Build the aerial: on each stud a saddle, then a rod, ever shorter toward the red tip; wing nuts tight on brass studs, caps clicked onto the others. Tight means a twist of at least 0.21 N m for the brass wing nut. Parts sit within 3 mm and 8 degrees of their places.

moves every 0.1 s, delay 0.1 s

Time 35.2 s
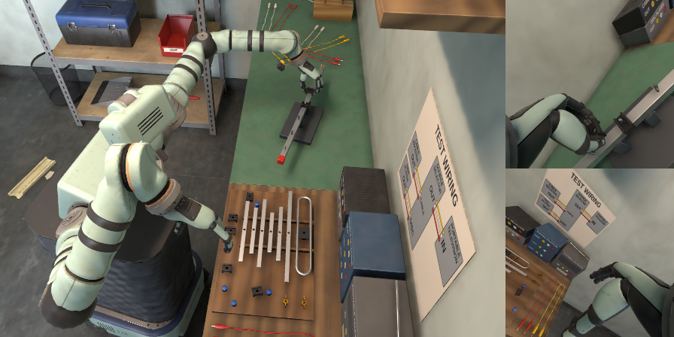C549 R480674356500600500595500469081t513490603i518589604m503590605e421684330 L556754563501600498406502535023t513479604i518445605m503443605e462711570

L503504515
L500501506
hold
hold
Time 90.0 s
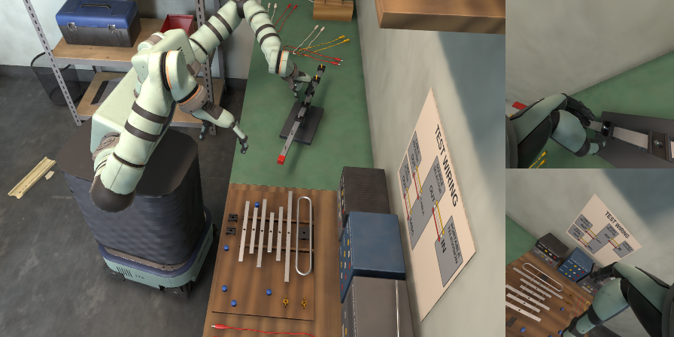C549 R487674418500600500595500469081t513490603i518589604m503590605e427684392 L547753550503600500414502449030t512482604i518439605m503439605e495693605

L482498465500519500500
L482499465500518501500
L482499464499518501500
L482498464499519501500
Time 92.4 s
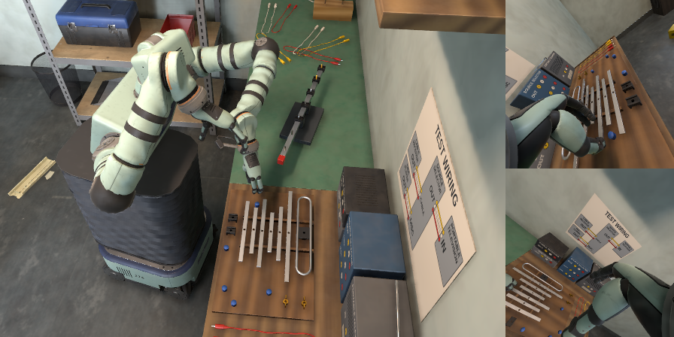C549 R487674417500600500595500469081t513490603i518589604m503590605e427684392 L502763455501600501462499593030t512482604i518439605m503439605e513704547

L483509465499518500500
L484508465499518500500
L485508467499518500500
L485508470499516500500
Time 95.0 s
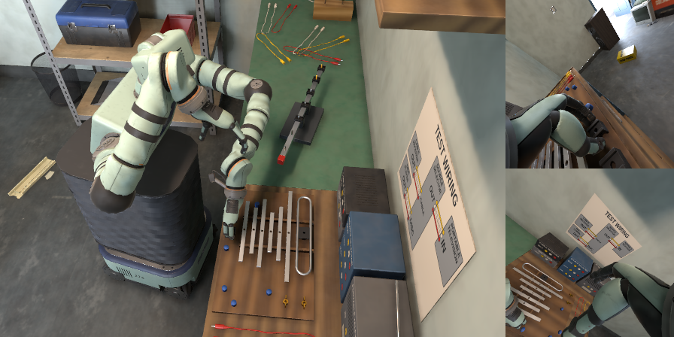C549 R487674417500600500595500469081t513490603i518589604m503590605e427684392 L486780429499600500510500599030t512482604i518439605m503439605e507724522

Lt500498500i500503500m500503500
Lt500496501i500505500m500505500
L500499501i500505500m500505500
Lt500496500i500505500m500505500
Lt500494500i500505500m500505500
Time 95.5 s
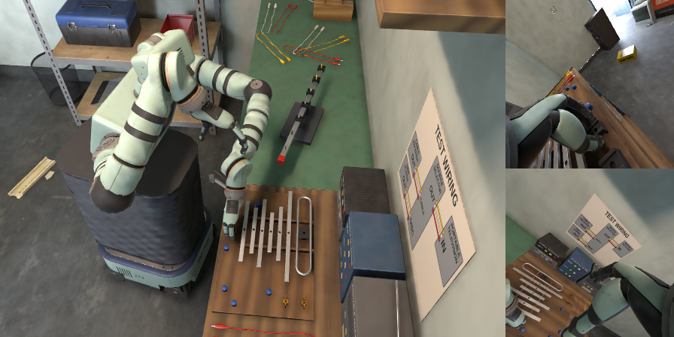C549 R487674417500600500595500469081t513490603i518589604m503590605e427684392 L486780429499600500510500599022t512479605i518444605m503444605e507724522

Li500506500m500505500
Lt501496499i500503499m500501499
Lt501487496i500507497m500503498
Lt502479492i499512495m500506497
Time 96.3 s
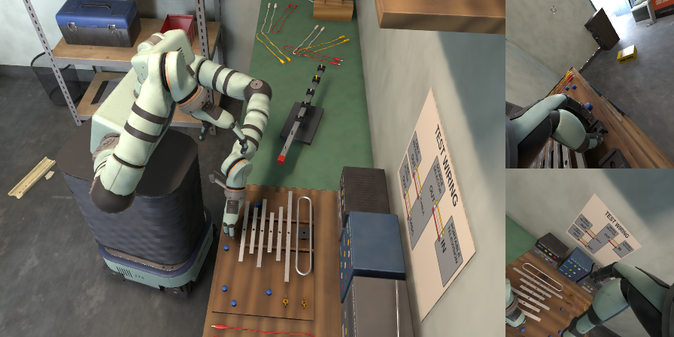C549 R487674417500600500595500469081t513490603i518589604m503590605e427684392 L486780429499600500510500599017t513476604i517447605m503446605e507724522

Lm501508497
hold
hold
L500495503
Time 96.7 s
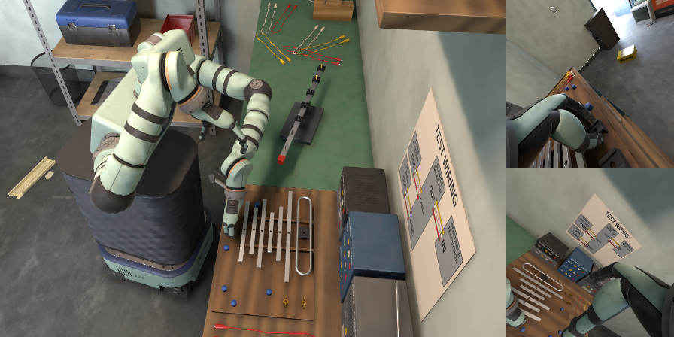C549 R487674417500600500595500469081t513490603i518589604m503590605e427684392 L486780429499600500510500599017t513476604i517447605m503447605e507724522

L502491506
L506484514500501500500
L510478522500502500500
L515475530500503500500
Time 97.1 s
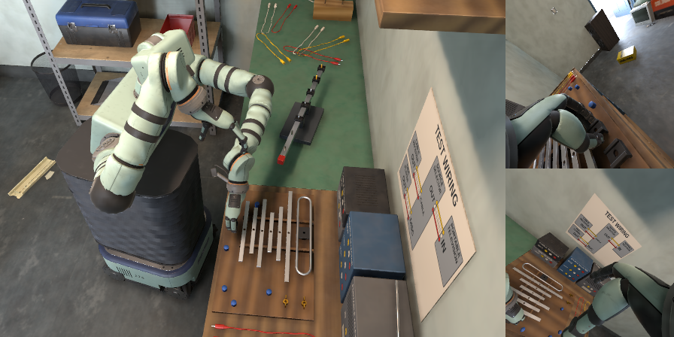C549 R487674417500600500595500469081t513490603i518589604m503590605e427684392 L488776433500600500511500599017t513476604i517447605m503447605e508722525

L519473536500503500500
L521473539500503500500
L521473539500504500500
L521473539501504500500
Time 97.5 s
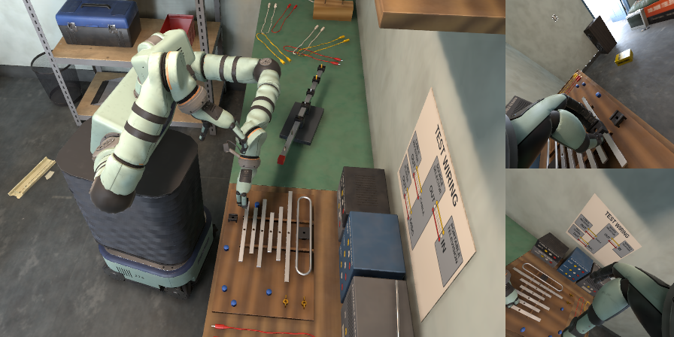C549 R487674417500600500595500469081t513490603i518589604m503590605e427684392 L497765448500600499515501599017t513476604i517447605m503447605e514717541

L521474539501503501500e504490536
L522478540500503500500
L523481542500504500500
L524488544501504501500
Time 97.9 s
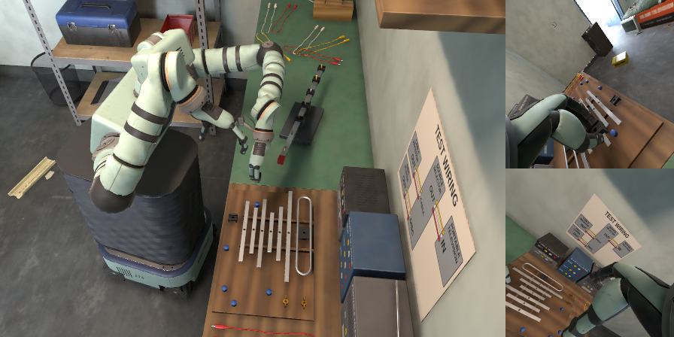C549 R487674417500600500595500469081t513490603i518589604m503590605e427684392 L508754467500600498521501598017t513476604i517447605m503447605e517713563

L525493544501504500500
L524497544500504500500
L524498545500504500500
L525499545501504500500
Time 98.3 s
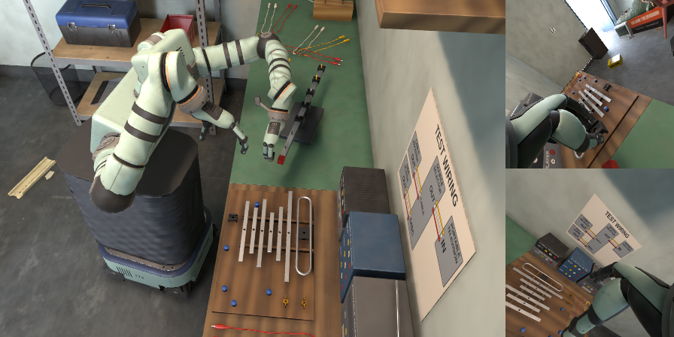C549 R487674417500600500595500469081t513490603i518589604m503590605e427684392 L518752483500600498526502597017t513476604i517447605m503447605e516715576

L525499544501504500500
L525499544500504500500
L524500544500504500500e491502524
L521501539501504500500
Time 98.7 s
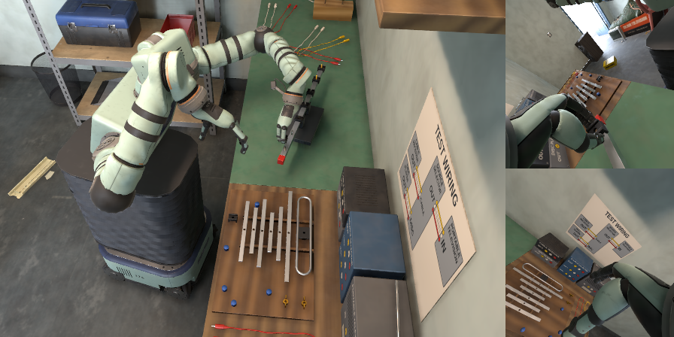C549 R487674418500600500595500469081t513490603i518589604m503590605e427684392 L529752502500600498532502595017t513476604i517447605m503447605e512718590

L518503533501503500500
L512504523
L507505514
L503503506500501500500
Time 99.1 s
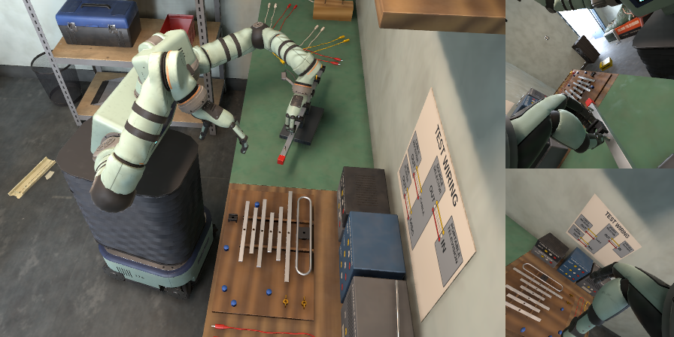C549 R487674418500600500595500469081t513490603i518589604m503590605e427684392 L536754515500600498535502594017t513476604i517447605m503447605e509719598

Lt501479492
L499499500501500500500
hold
hold
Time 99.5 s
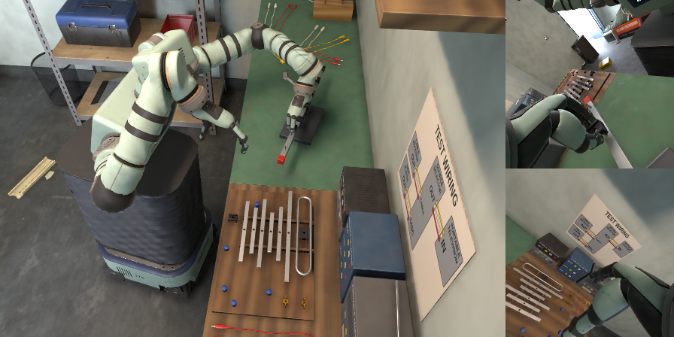C549 R487674418500600500595500469081t513490603i518589604m503590605e427684392 L537755516500600498536502593017t512476604i517447605m503446605e509720598

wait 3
L498498500
hold
L499498500
hold
hold
L499500500
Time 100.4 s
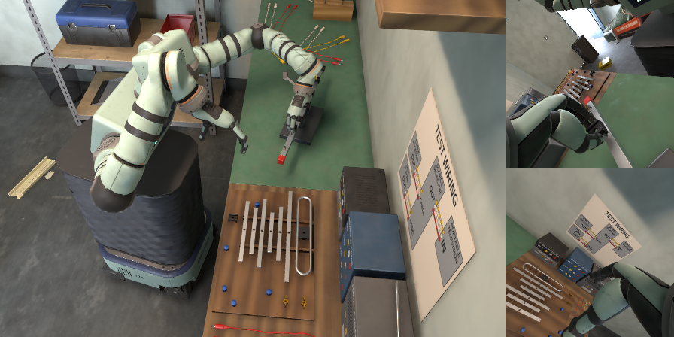C549 R487674418500600500595500469081t513490603i518589604m503590605e427684392 L537755515500600499536501593017t512476604i517447605m503446605e509720598

L499501500499500501500
L499502500
L499502500500501501500
L499502500
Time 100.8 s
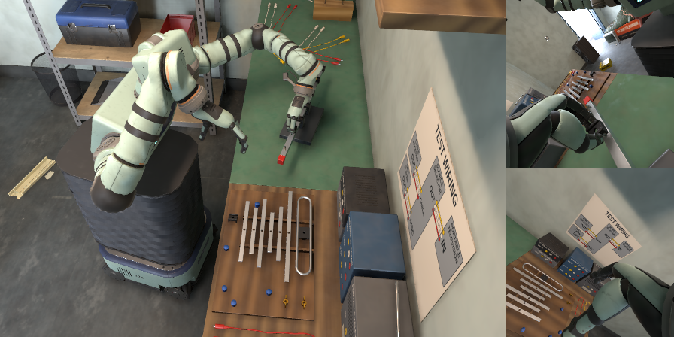C549 R487674418500600500595500469081t513490603i518589604m503590605e427684392 L537756515499600498536503593017t512476604i517447605m503446605e509720598

L499502500
L499502501
L499502501
L499503500
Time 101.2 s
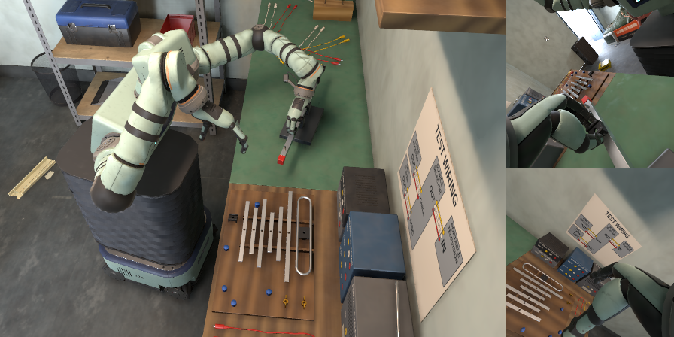C549 R487674418500600500595500469081t513490603i518589604m503590605e427684392 L537758515498600498536503593017t512476604i517447605m503446605e509721598

L499504500
L499503501
L499503501
L499503500
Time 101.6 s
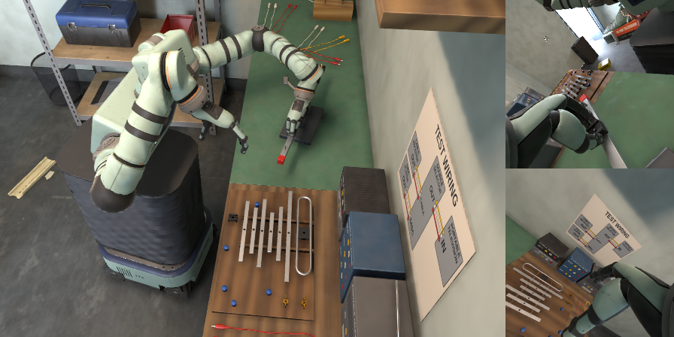C549 R487674418500600500595500469081t513490603i518589604m503590605e427684392 L537760515498600498536503593017t512476604i517447605m503446605e509722598

L499503500
L499503500
L499502500
L499501500
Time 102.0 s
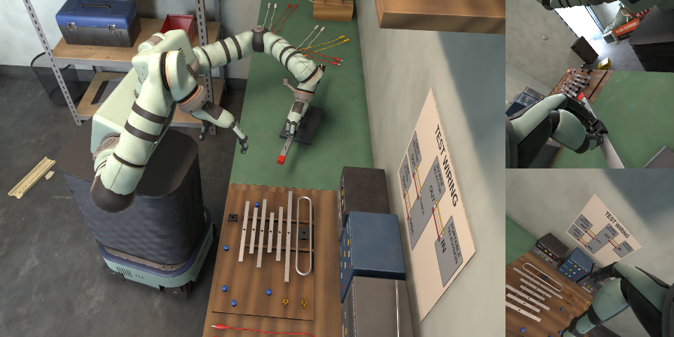C549 R487674418500600500595500469081t513490603i518589604m503590605e427684392 L537762515498600498536503593017t512476604i517447605m503446605e509723598

hold
hold
L499499500
hold
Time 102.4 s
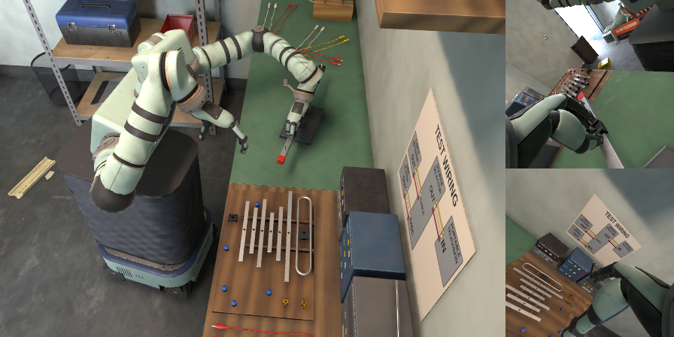C549 R487674418500600500595500469081t513490603i518589604m503590605e427684392 L537762515498600498536502593017t512476604i517447605m503446605e509723598

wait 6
Lt503480493i500514495m500507497
Lt501490498i500507498m500504499
L499500501t500501500i499500500m501500500
Li499499500m500499500
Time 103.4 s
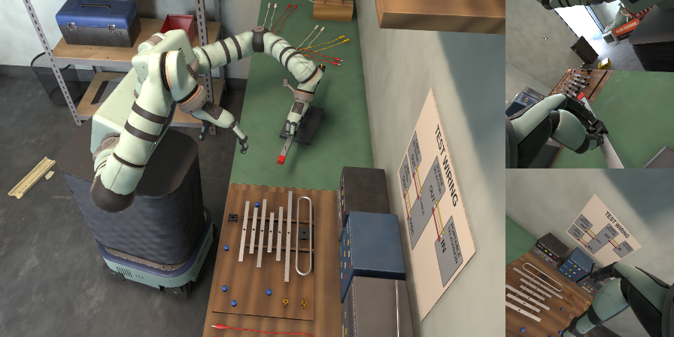C549 R487674418500600500595500469081t513490603i518589604m503590605e427684392 L537762515498600498536502593018t512476604i518447605m503446605e509723598

Lt500502500i500498500m500498500
Lt500502500i500498500m500498500
Lt500504500i500497500m500497500
Lt501507500i500495499m500496499
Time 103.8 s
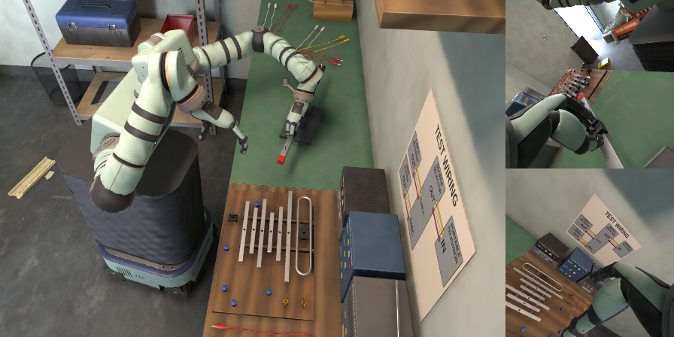C549 R487674418500600500595500469081t513490603i518589604m503590605e427684392 L537762515498600498536502593021t512477604i517444606m504443606e509723598

Li501496500m500496500
Lt501507501
Lm500499500
hold
hold
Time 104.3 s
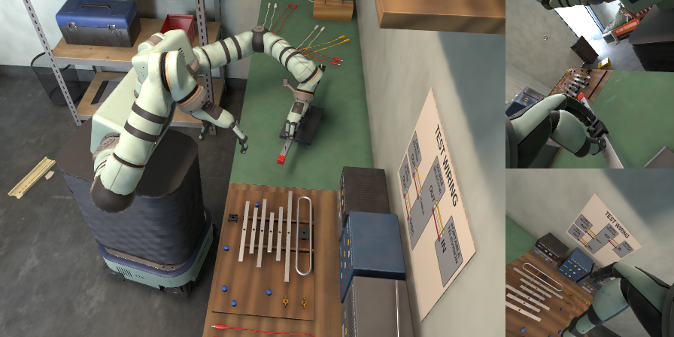C549 R487674418500600500595500469081t513490603i518589604m503590605e427684392 L537762515498600498536502593032t512483604i518439606m504439605e509723598

L499497500t501503501
L498492499
L495486493500499500500t500499500
L490481485500498500500t500497499
L483484474500497500500
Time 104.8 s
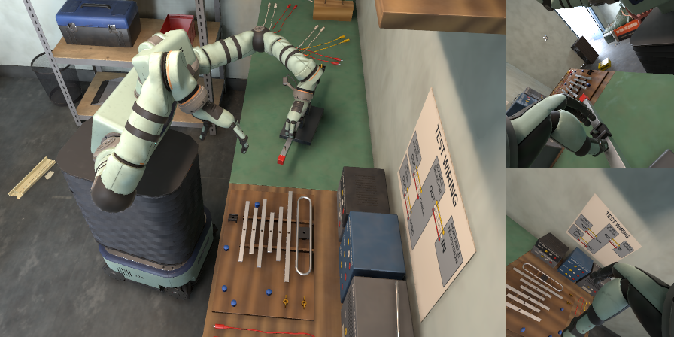C549 R487674418500600500595500469081t513490603i518589604m503590605e427684392 L536759514498600498536502593034t513486605i518439606m504439605e510722597

L477490464500496499500
L473495458500495499500
L471497455500495500500
L471497454500495500500e510494467
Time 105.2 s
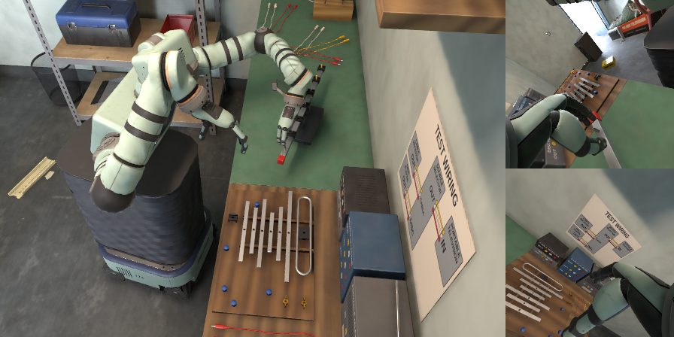C549 R487674418500600500595500469081t513490603i518589604m503590605e427684392 L527755499499600499530501595031t513483604i518439606m504439605e513719589

L471498454500495500500e509492464
L471501454499495499500e507494463
L471506455499495499500
L472510456500495500500
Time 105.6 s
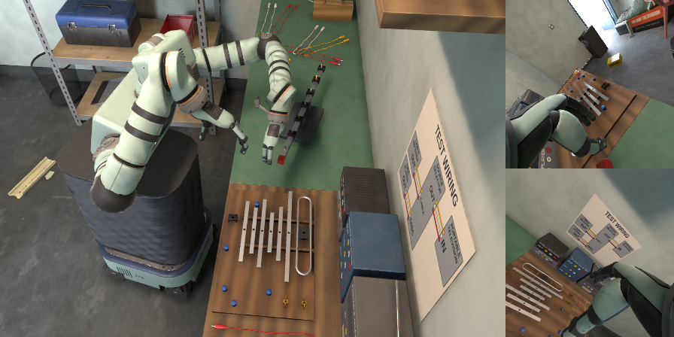C549 R487674418500600500595500469081t513490603i518589604m503590605e427684392 L514755479499600500523500597031t513483604i518439606m504439605e516716574

L472514456500495500500
L472516456499495499500
L472516457499495499500
L474516460499496499500
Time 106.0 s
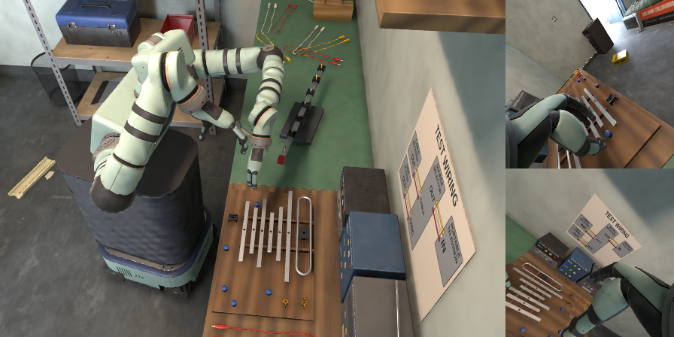C549 R487674417500600500595500469081t513490603i518589604m503590605e427684392 L502761459499600501516500599031t513483604i518439606m504439605e517715554

L476517463499496500500
L482515471499496500500
L488512482
L493507491499499499500
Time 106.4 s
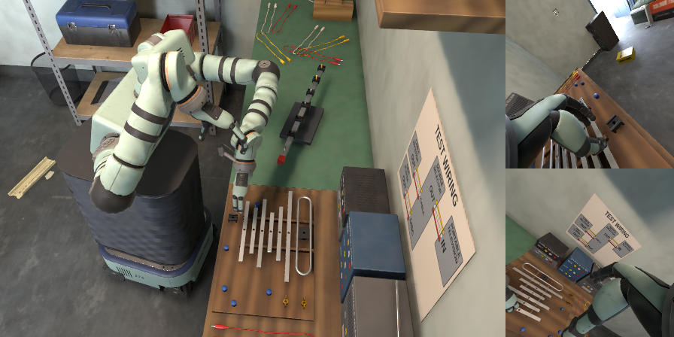C549 R487674417500600500595500469081t513490603i518589604m503590605e427684392 L492769443499600501509499600031t513483604i518439606m504439605e513718537

hold
hold
L500499502500500500500
hold
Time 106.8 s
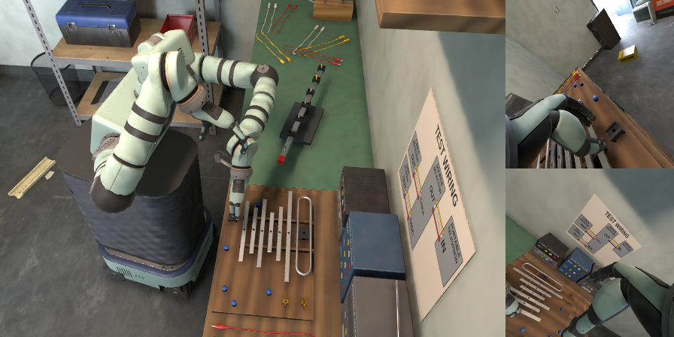C549 R487674417500600500595500469081t513490603i518589604m503590605e427684392 L490771440500600500509500600031t513483604i518439606m504439605e512719534

L498499501
L494500501
L491503501
L491508501
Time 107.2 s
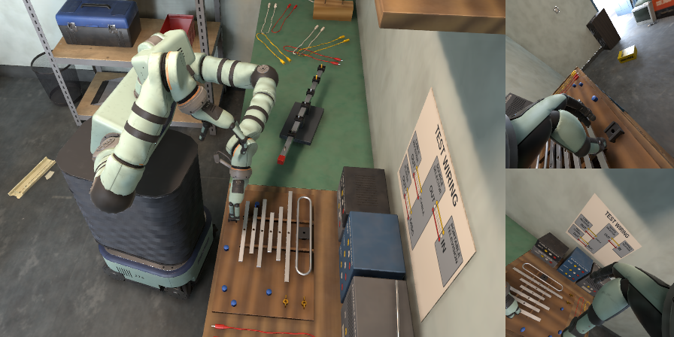C549 R487674417500600500595500469081t513490603i518589604m503590605e427684392 L489771440500600500509500600031t513483604i518439606m504439605e512719533

L493513502e500506497
L496514502
L498513502
L499509501
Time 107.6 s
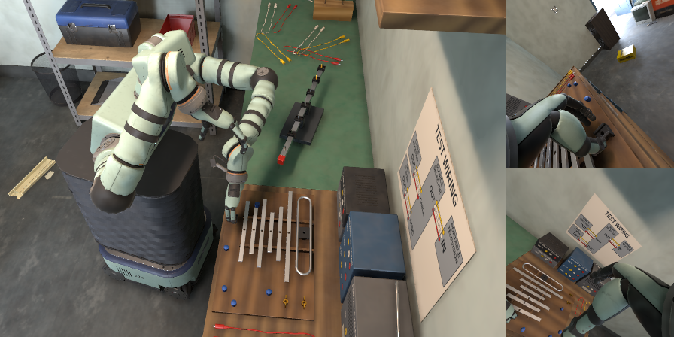C549 R487674417500600500595500469081t513490603i518589604m503590605e427684392 L487777440500600500509500600031t513483604i518439606m504439605e512721533

L499504501
L499501501
hold
hold
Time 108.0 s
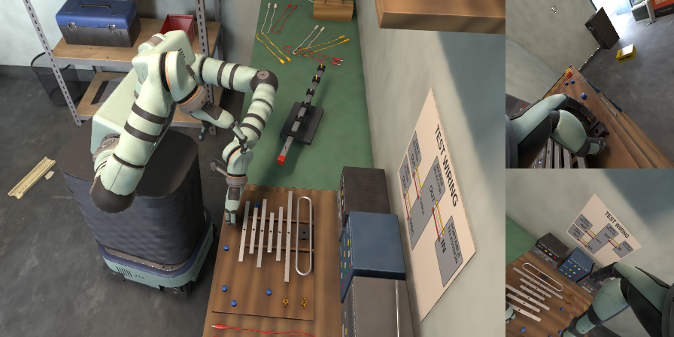C549 R487674417500600500595500469081t513490603i518589604m503590605e427684392 L487780440500600500509500600031t513483604i518439606m504439605e512723532

Lt499498500i500505499m500503500
Lt499496500i500506499m500505500
Li500505500
Lt500496500i500504500m500505500
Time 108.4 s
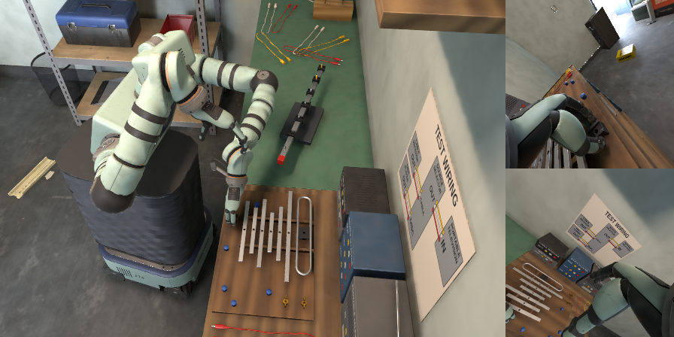C549 R487674417500600500595500469081t513490603i518589604m503590605e427684392 L487780440500600500509500600025t512480604i518444605m504443605e512723532

L500499502t500496500i500504500m500505500
Li500505500m500505500
L499499501t500499500i500501500m500500499
Lt501491498i499505498m500502499
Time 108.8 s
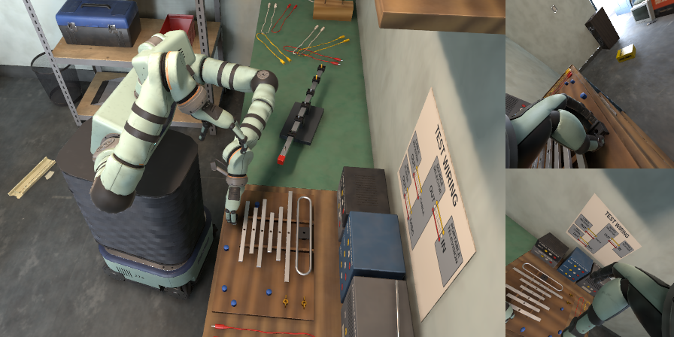C549 R487674417500600500595500469081t513490603i518589604m503590605e427684392 L487780441500600500509500600019t512479605i518447606m504447606e512723533

Lt502482495i499509496m500504498
Lt502478493i499512496m500507498
Lt502480493
Lt502480493i500514495m500508497
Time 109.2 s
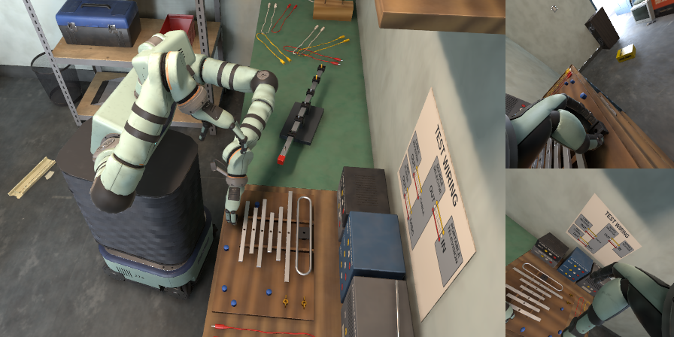C549 R487674417500600500595500469081t513490603i518589604m503590605e427684392 L487780440500600500509500600017t513476604i517447605m503447605e512723532

hold
hold
hold
hold
hold
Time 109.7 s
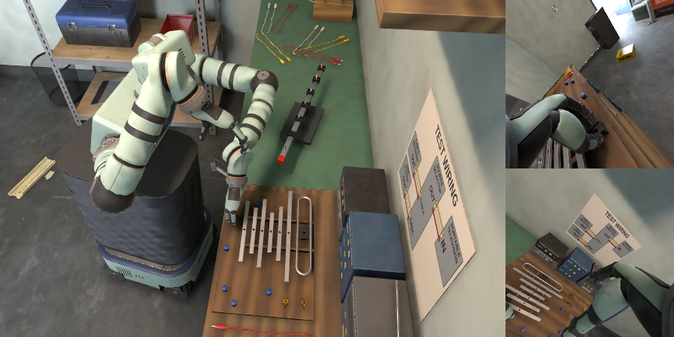C549 R487674417500600500595500469081t513490603i518589604m503590605e427684392 L487780440500600500509500600017t513476604i518447605m503447605e512723532

L499499502
hold
L500498502
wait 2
L501495504
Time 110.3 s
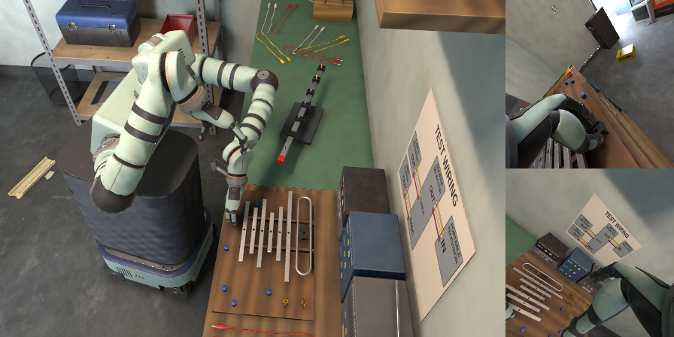C549 R487674417500600500595500469081t513490603i518589604m503590605e427684392 L487780441500600500509500600017t513476604i518447605m503447605e512723533

L503491507500501500500
L509484515500502500500
L516477523500503500500
L521474530500504500500
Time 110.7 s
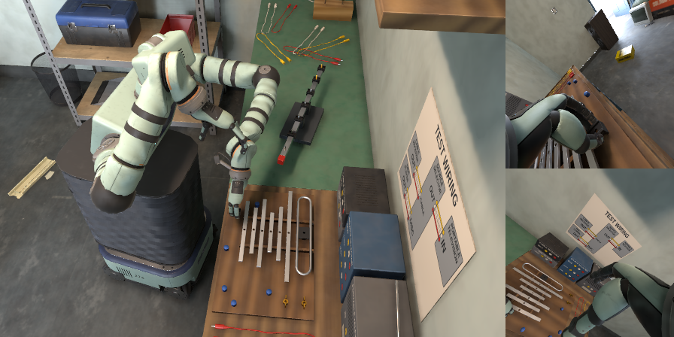C549 R487674417500600500595500469081t513490603i518589604m503590605e427684392 L490775445500600500511500599017t513476604i518447605m503447605e513721537

L524473534499505500500
L526473536500505500500
L526473537500505500500
L526473537500505500500
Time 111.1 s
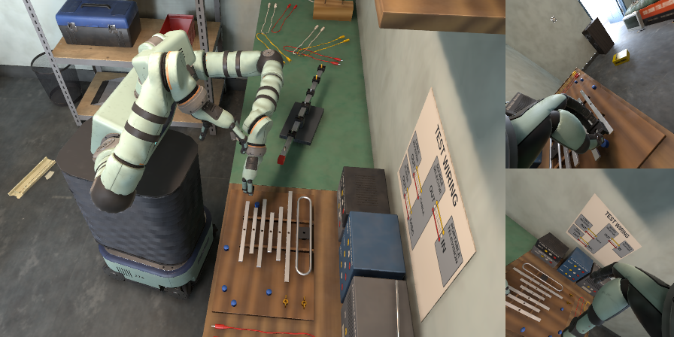C549 R487674418500600500595500469081t513490603i518589604m503590605e427684392 L501764460500600499517501598017t513476604i518447605m503447605e517717553

L527475537500505500500
L528480539500506500500
L529485541501506500500t501480493m501508497
L530491541501506501500
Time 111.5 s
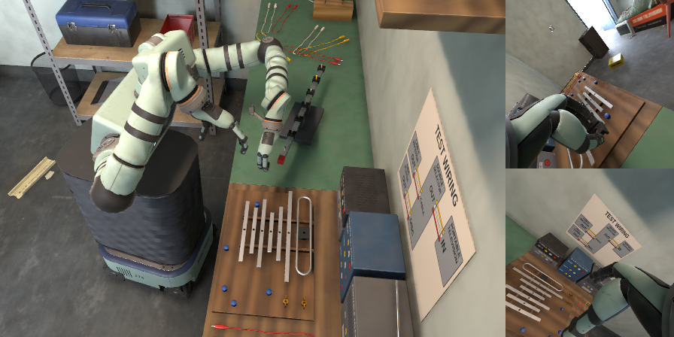C549 R487674417500600500595500469081t513490603i518589604m503590605e427684392 L514755476500600498525502597017t513476604i518447605m503447605e517716569

L529496541500506501500e495505527
L526498537500505500500
L522498530500504500500
L515502521500503500500
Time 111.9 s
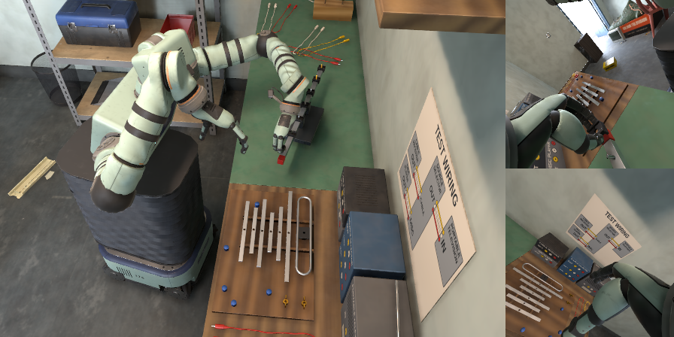C549 R487674418500600500595500469081t513490603i518589604m503590605e427684392 L526753492499600498533502594017t512476604i518448605m504447605e515718582

L509503512
L504502506501501500500
hold
hold
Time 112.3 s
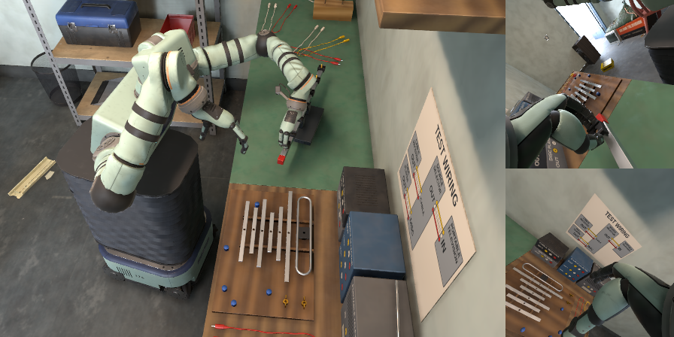C549 R487674418500600500595500469081t513490603i518589604m503590605e427684392 L530755497499600498536502593017t512476604i518448605m504447605e514719586

hold
hold
hold
L499498500
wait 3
L499500500
L499502500499499500500
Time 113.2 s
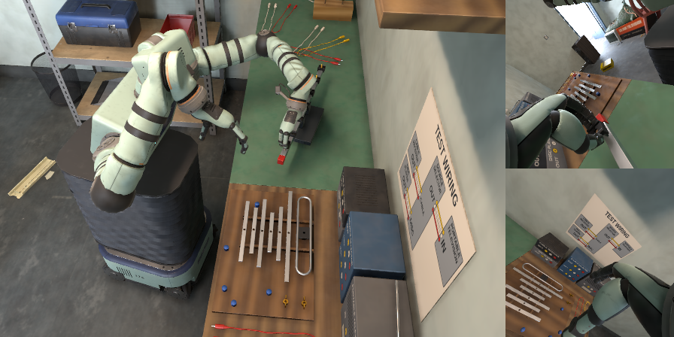C549 R487674418500600500595500469081t513490603i518589604m503590605e427684392 L530755497499600498536502593017t512476604i518448605m504447605e514719585

L499502500
L499501501
L499502501
L499502500
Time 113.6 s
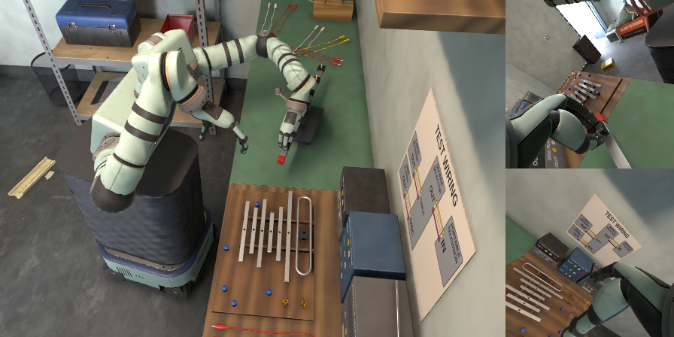C549 R487674418500600500595500469081t513490603i518589604m503590605e427684392 L530756496499600498535503594017t512476604i518448605m504447605e514720586

L499503500
L499503501
L499503501
L499504501
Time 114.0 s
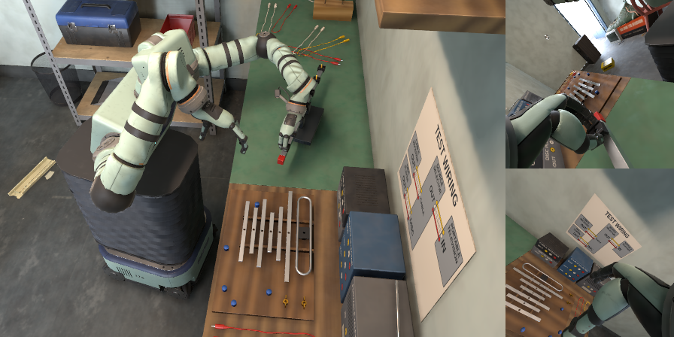C549 R487674418500600500595500469081t513490603i518589604m503590605e427684392 L530758496499600498535503594017t512476604i518448605m504447605e514721586

L499504500
L499503500
L499503500
L499503501
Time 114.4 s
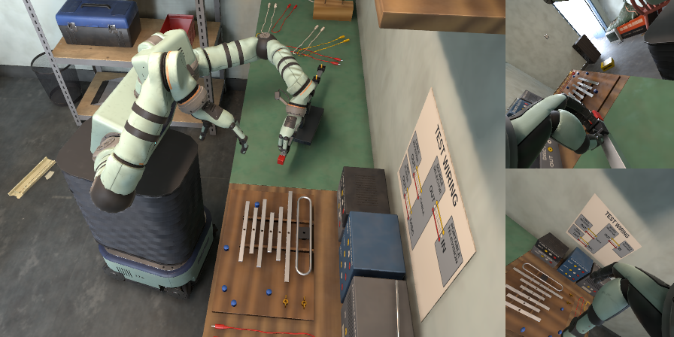C549 R487674418500600500595500469081t513490603i518589604m503590605e427684392 L530760496499600498535503594017t512476604i518448605m504447605e514722586

L499503501t503480493
L499502501
hold
hold
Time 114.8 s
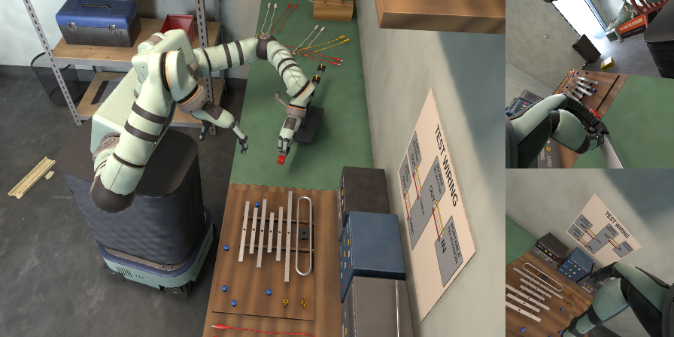C549 R487674418500600500595500469081t513490603i518589604m503590605e427684392 L530762496499600498535503594017t513476604i518448605m504447605e514723586

Lt501490497i499507498m500504498
L499499500t501500500i500501500m500501500
Lt500501500i500499500m500499500
Lt500501500i500498500m500498500
Lt500501500i500498500m500497500
Lt500502500i500497500m500497500
Lt500505500i500495500m500495500
